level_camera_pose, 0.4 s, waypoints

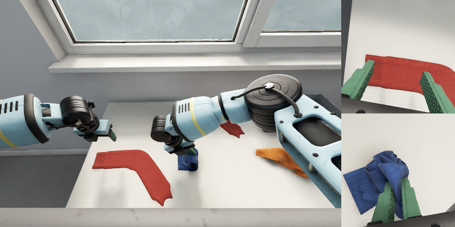R 87 549 267, 56 83 -1, 83 -56 1, 11. L -280 499 307, 0 99 17, 100 0 0, 70. Base. Head 0 48. Camera 1379, 0 74 67, 100 0 0
R522637317556583499583444501011 L430625327500599517600500500070 B500500500 E500500

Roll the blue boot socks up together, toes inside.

R518640317570571499571430501006
